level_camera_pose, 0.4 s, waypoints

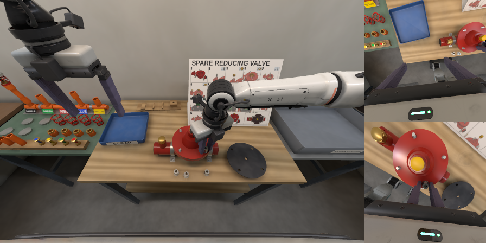R 92 436 246, 0 100 0, 91 0 40, 27. L -249 245 260, 0 100 0, 100 0 -1, 128. Base. Head 0 48. Camera 564, 0 74 67, 100 0 0
R523609312500600500591500540027 L438561315500600500600500499128 B500500500 E500500

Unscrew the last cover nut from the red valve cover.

R523609311501600500586500449027
